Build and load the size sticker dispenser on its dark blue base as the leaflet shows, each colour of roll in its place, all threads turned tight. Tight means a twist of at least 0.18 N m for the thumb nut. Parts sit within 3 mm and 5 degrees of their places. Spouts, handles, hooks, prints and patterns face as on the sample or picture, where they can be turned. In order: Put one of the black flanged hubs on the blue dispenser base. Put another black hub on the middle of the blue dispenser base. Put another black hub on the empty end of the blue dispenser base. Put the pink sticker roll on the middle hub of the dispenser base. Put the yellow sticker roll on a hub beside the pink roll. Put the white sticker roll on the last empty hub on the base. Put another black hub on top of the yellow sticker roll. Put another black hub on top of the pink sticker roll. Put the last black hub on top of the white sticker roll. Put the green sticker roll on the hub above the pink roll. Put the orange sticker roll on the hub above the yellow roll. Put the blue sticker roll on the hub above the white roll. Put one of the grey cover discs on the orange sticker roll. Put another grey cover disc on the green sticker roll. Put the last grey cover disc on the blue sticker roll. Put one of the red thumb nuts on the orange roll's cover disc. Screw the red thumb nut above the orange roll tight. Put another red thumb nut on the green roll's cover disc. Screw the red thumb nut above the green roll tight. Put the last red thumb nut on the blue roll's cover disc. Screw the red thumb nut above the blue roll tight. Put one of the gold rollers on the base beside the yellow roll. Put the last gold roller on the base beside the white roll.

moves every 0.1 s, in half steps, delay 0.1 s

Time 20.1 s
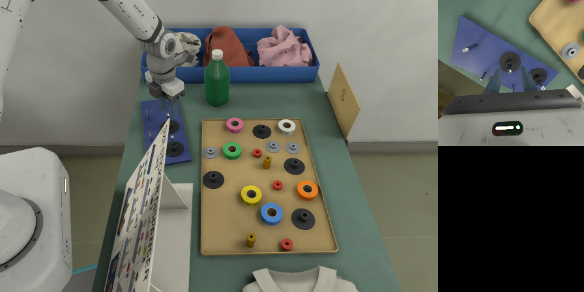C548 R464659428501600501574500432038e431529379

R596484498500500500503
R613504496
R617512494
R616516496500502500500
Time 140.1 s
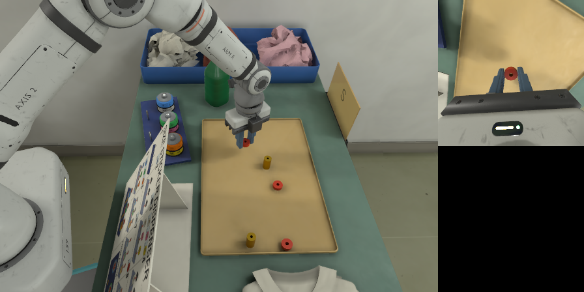C548 R519666402501600501587499549026e461542365

R425476502500462500500
R425478505500462500500
R425482505499462502500
R428482504499462502500
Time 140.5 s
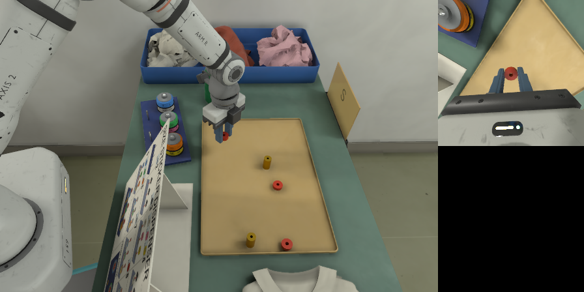C548 R503660403501600501571499571026e451533365

R426480503500462500500
R424480504500462500500
R419482504500462500500
R418486506499462502500
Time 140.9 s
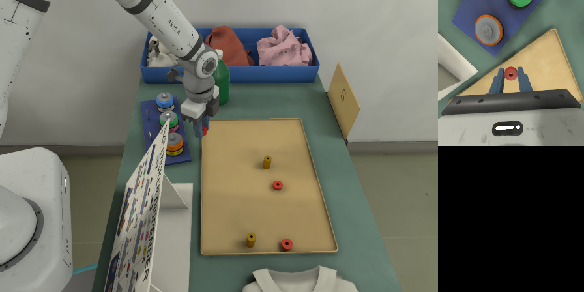C548 R486656404501600501547499588026e442526364

R419492504499466502500
R424502504500470500500
R447512504502480501500
R473518503
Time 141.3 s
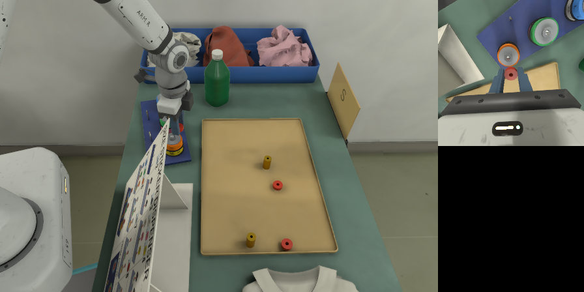C548 R472655405501600500526499596026e433521365

R493514500499498502500
hold
hold
hold
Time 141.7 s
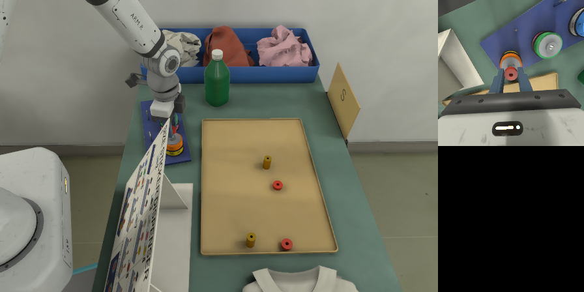C548 R467657405500600500520500598026e433522366

hold
R500508500
R501514498
R501516498
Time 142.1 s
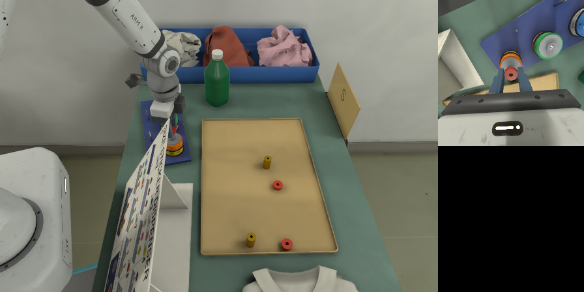C548 R467658405500600500520500598026e433522366

R500512500
R498510499
R500508500
R500504500
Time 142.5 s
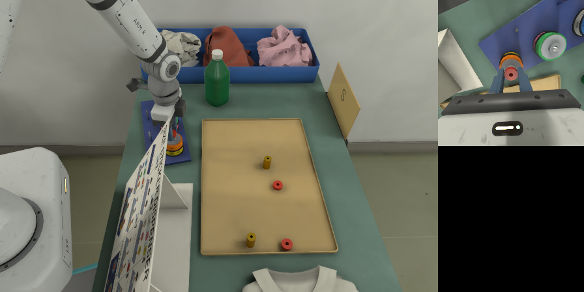C548 R467661405500600500520500598026e435523368

R500504500
hold
hold
R500504500500500500511
hold
R500502500
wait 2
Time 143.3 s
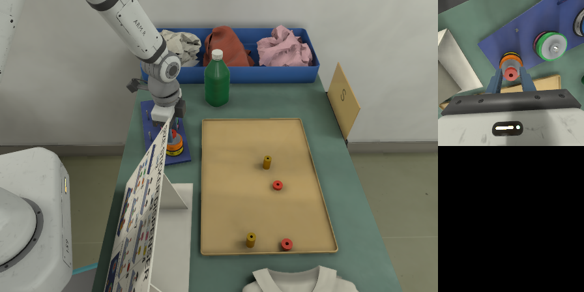C548 R467661405500600500520500598035e435524368

hold
R500500500500522500500
R500500500500562500500
R500500500500596500500
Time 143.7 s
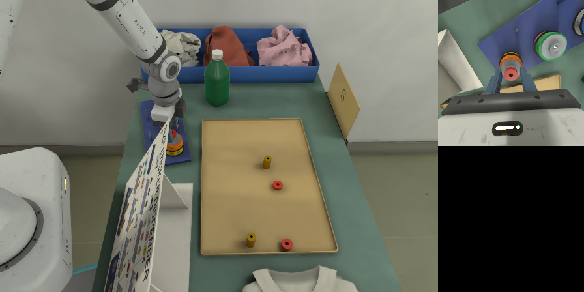C548 R467661405500600500521500598037e435524368

R500500500500608500500
R500500500500610500500
R500500500500610500500
R500500500500610500500
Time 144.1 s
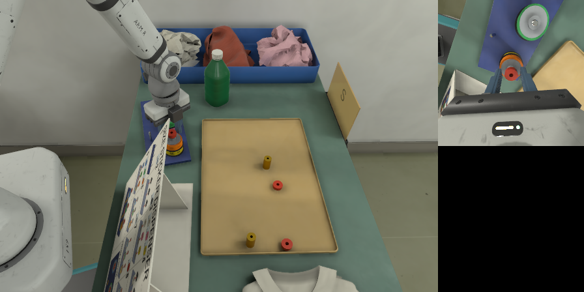C548 R467661405500600500575500566037e435524368

R500500500500608500500
R500498500500586500500
R500498500500546500500
hold
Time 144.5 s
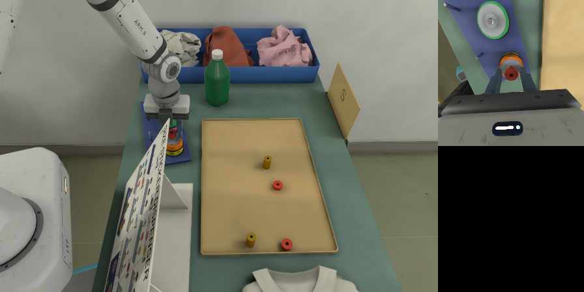C548 R467661405500600501600500491037e435524368

hold
R500500500500500500485
hold
hold
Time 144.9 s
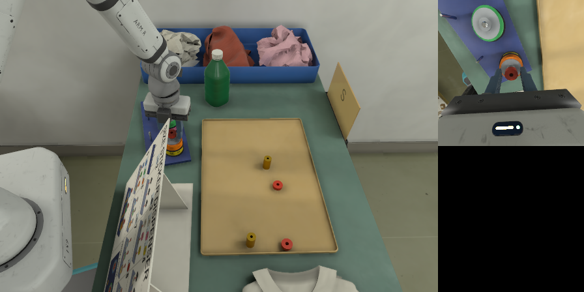C548 R467661405500600501599500485037e435524368

hold
hold
hold
R498500499500522500496
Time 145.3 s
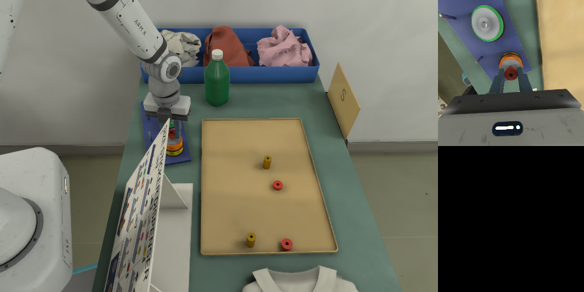C548 R467661405500600501599500485026e435524368

R498500499500564500500
R498500499500598500500
R498500499500610500500
R498500499500612500500
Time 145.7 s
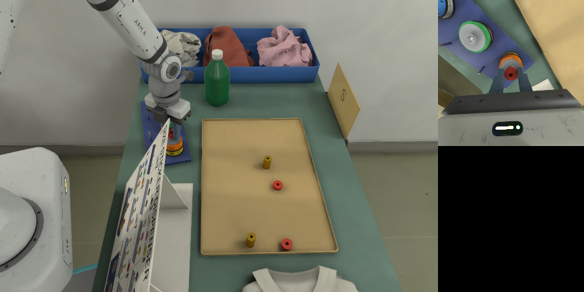C548 R467661405500600501581500442026e435524368

R498500499500612500500
R498500499500612500500
R497500501500612500500
R497500501500612500500
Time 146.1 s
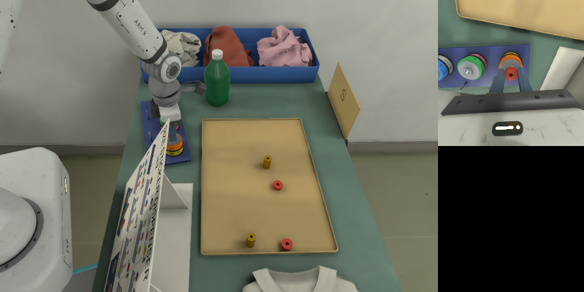C548 R467661405500600501518501402026e435524368

R497500501500612500500
R497500501500612500500
R497500501500612500500
R497500501500612500500
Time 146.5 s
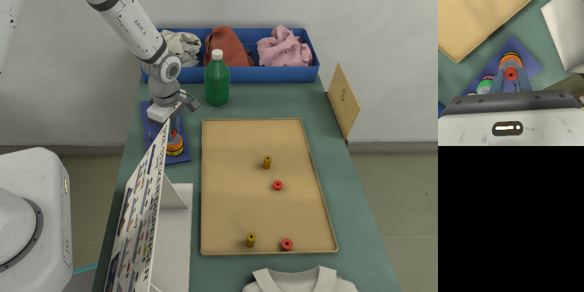C548 R467661405501600501444501417026e435524368

R497500501500612500500
R497500501500612500500
R497500501500612500500
R499500502500612500500
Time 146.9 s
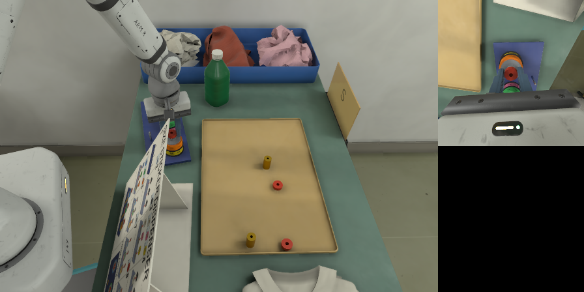C548 R467661405501600501402501480026e435524368

R499500502500612500500
R499500502502590501500
R499500502502548501500
hold
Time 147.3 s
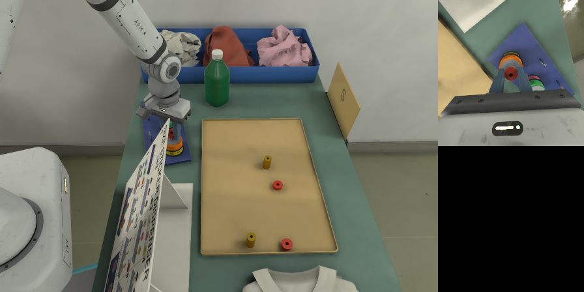C548 R467661405500600501409500542026e435524368

hold
R499500502500500500512
hold
hold
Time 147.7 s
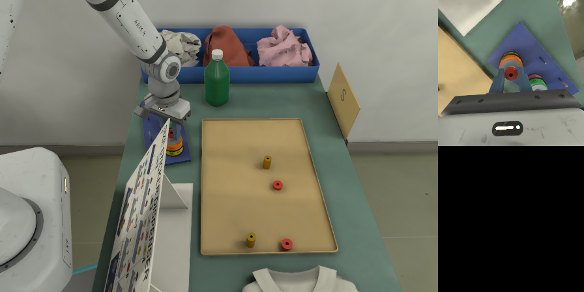C548 R467661405501600500412500548026e435524368

hold
R500500500500492500500
R500500500500456500500
R500500500500418500500
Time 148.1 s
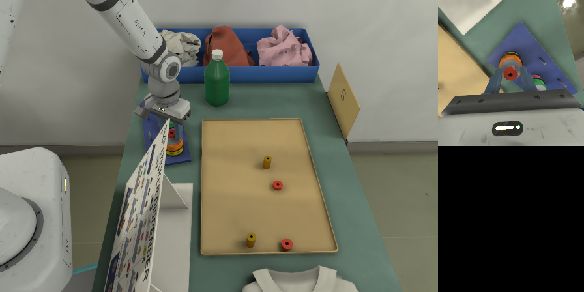C548 R467661405501600500410500544038e435524368

R500500500500394500500
R501500498500390500500
R500500500500388500500
R498498499500390500500
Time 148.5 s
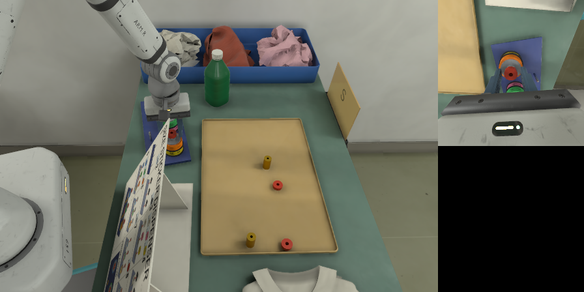C548 R467661405501600501403501474038e435524368

R498498499500390500500
R500500500500388500500
R500500500499388502500
R500500500499388502500
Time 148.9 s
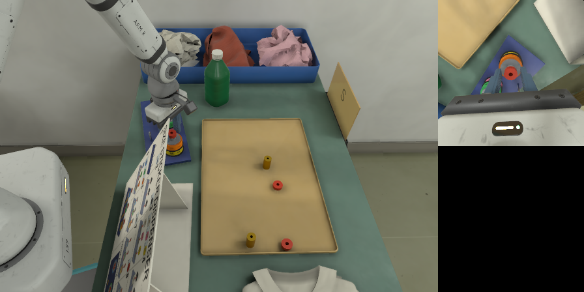C548 R467661405501600501449501414038e435524368

R500500500500390500500
R500500500500390500500
R500500500500388500500
R500498500500388500500
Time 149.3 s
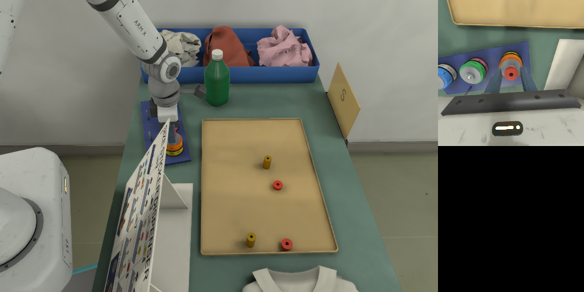C548 R467661405500600500523500403038e435524368

R500500500500390500500
R500500500500390500500
R500500500500388500500
R500498500500396500500
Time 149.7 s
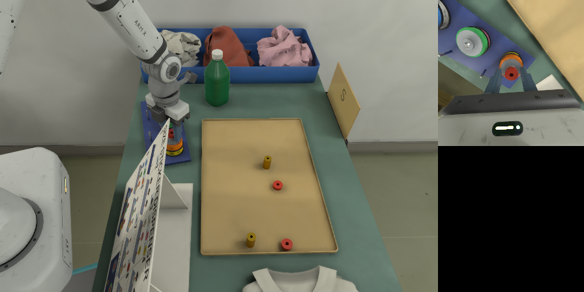C548 R467661405500600500579500439038e435524368

R500498500500432500500
R500500500500472500500
hold
R500500500500500500484
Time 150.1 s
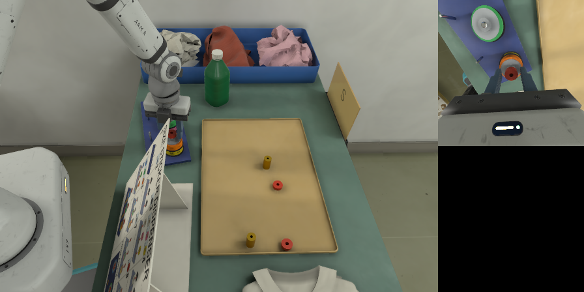C548 R467661405500600500599500484038e435524368

hold
hold
hold
hold
